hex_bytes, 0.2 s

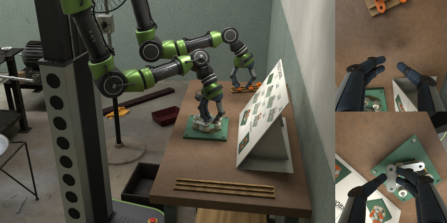R 150 740 1431, -1 100 -1, -72 0 70, 18, tips 0 -18 145, 12 18 147, -12 16 147. L 318 725 1729, 0 100 0, 94 0 -35, 25, tips 0 22 145, 12 -20 146, -12 -21 147. Base. Camera 820, -1 44 90, 100 3 0

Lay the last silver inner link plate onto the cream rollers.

69582481C806805459F9C800800800800800800800800800800800800800800800CD4800800800800800800800800800800800800
